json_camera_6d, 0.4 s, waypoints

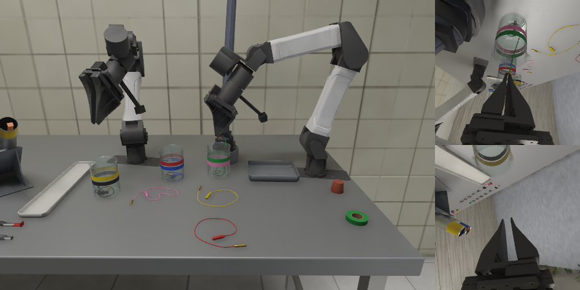R -305 -64 758, -34 80 -49, 89 12 -43, 14. L 3 -35 893, -58 78 23, 7 33 -94, 4. Camera 1260, 0 -94 -34
{"right": {"position": [-0.305, -0.064, 0.758], "rotation": [0.288, 0.587, 0.756, 0.893, 0.119, -0.433], "gripper": 0.014}, "left": {"position": [0.003, -0.035, 0.893], "rotation": [0.809, 0.535, 0.243, 0.066, 0.328, -0.943], "gripper": 0.004}}

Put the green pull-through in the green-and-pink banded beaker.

{"right": {"position": [-0.305, -0.064, 0.758], "rotation": [0.289, 0.586, 0.757, 0.893, 0.120, -0.433], "gripper": 0.014}, "left": {"position": [0.009, 0.016, 0.911], "rotation": [0.837, 0.499, 0.227, 0.063, 0.323, -0.944], "gripper": 0.000}}
